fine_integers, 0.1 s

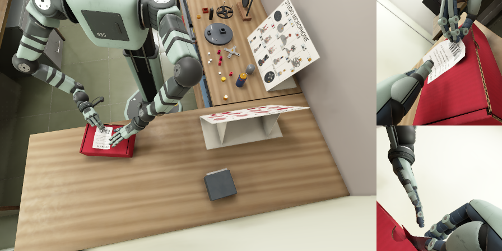R 429 -73 893, 64 59 -50, 37 34 87, 0, tips 12 35 104, 19 41 105, 5 44 104, -8 37 47. L 456 61 877, 11 -15 -98, -56 81 -18, 25, tips 47 -87 63, 22 -121 82, 3 -129 86, -15 -121 82. Base. Camera 709 370 1754, -36 -3 -93, -11 99 2
42917,-7322,89321,9728,22165,12787,0,1215,3461,10362,1906,4149,10518,548,4394,10425,-841,3657,4706,45601,6143,87714,-9114,29344,-2672,2464,4653,-8731,6263,2213,-12059,8152,348,-12851,8583,-1504,-12129,8152,0,0,0

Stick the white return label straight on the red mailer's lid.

42906,-7452,89157,9733,22160,12773,0,1365,4341,10044,1800,3558,10271,502,4073,10273,-840,3665,4708,45582,6144,87706,-9111,29341,-2665,2445,4671,-8767,6274,2221,-11988,8152,338,-12855,8576,-1512,-12132,8146,12,14,2
